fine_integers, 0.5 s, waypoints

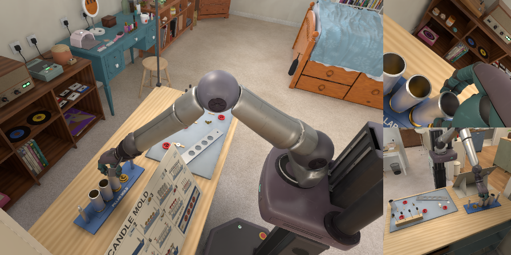R 694 150 120, 0 0 -100, 100 3 0, 33, tips 14 23 124, 23 71 125, 6 71 125, -10 43 56, -22 42 51. Base. Camera 279 539 891, 20 -69 -70, -93 -35 8
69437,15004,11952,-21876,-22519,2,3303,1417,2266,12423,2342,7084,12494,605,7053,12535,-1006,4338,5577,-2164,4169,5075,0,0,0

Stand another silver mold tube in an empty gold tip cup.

69406,14958,10653,-21885,-22526,-16,1809,1486,3863,12031,2250,6285,12325,590,6251,12302,-1020,4368,5555,-2123,4168,5075,-24,-12,1
